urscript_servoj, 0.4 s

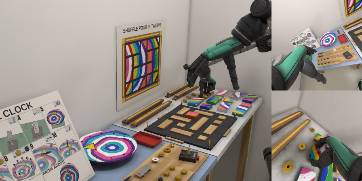R joints 104 72 -122 90 63 -88 132, 437 -535 16, 1 0 -100, -30 -95 0, 46, tips 15 16 124, 24 77 125, 6 77 125, -9 40 64, -21 39 58. L joints 41 79 8 132 85 -101 40, 377 309 337, 0 0 -100, -100 0 0, 96, tips 15 12 123, 21 -106 124, 4 -106 125, -13 -107 122, -28 -104 102. Torso joints 252. Base. Camera 364 1119 574, 26 -91 -32, -96 -28 1
servoj([1.8085, 1.2532, -2.1221, 1.5720, 1.0933, -1.5415, 2.3061]) # right
rq_move(133) # right
set_thumb([0.015, 0.016, 0.124]) # right
set_index([0.024, 0.077, 0.125]) # right
set_middle([0.006, 0.077, 0.125]) # right
set_ring([-0.009, 0.040, 0.064]) # right
set_little([-0.021, 0.039, 0.058]) # right
servoj([0.7104, 1.3724, 0.1433, 2.2985, 1.4800, -1.7702, 0.6981]) # left
rq_move(0) # left
set_thumb([0.015, 0.012, 0.123]) # left
set_index([0.021, -0.106, 0.124]) # left
set_middle([0.004, -0.106, 0.125]) # left
set_ring([-0.013, -0.107, 0.122]) # left
set_little([-0.028, -0.104, 0.102]) # left
set_torso([0.252])
set_base([0.000, 0.000, 0.0000])

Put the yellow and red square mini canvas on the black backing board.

servoj([1.8642, 1.3041, -2.0919, 1.6597, 1.0635, -1.6077, 2.2542]) # right
rq_move(174) # right
set_thumb([0.016, 0.030, 0.122]) # right
set_index([0.023, 0.068, 0.124]) # right
set_middle([0.006, 0.069, 0.123]) # right
set_ring([-0.010, 0.040, 0.060]) # right
set_little([-0.020, 0.040, 0.054]) # right
servoj([0.7049, 1.3691, 0.1511, 2.2994, 1.4790, -1.7735, 0.6972]) # left
